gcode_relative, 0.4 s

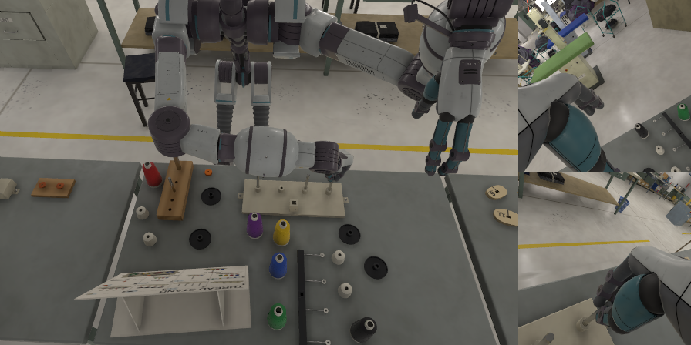R 500 369 887, -1 -1 -100, -64 77 0, 0, tips 22 50 153, 34 69 154, 9 67 154. L 740 443 1369, 0 0 -100, -100 0 0, 119, tips 21 14 152, 30 -130 154, 6 -130 154. Base. Camera 1183 134 1850, -58 -2 -81, -5 100 0

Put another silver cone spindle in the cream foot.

T1 G91 G1 X0.7 Y-0.8 Z-5.8
